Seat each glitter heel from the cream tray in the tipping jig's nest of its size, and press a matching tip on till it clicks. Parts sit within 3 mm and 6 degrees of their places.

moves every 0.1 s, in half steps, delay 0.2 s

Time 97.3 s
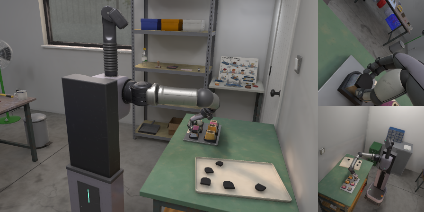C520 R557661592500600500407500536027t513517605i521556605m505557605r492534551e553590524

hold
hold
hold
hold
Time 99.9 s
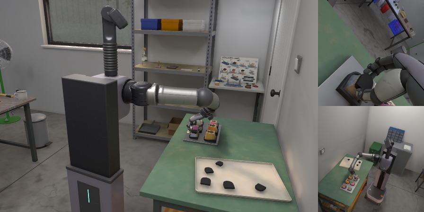C520 R557662593499600501404499529029t513516605i520557606m505558605r492534551e553590526

R498498500t500493500i500510500m500508500r500500501
Rt500496500r500500503
R498494500t500499500i500506500
R500480500r500500503
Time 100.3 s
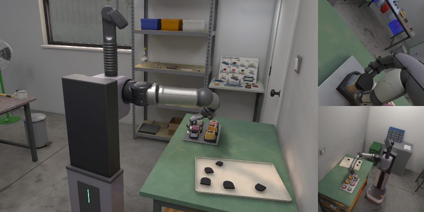C520 R557662593499600501404499529041t513511605i520564606m505564605r492534551e553590526

R502466500498498498500
R502468500
R500480500r500500501
hold
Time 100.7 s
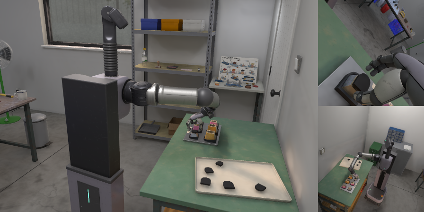C520 R557659593500600501404500529044t513511605i520568606m505567605r492534555e553589526

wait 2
R498500500t500509500i499491500m500492500
Rt500512500i499488500m500488500
R498502500t500512500i500487500m500488500
R498502500t500504500i500498500m500497500
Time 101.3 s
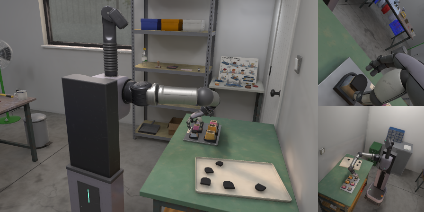C520 R557657593500600500404500529044t513511605i520568606m505567605r492534556e553589525

R498502500t501511497i499493498m500495498r500500499
R498502500t500502500i500496500m500496500r500499500
R498502500t500503500r500499500
R498504500t501511496i500494498m500494498r500500499
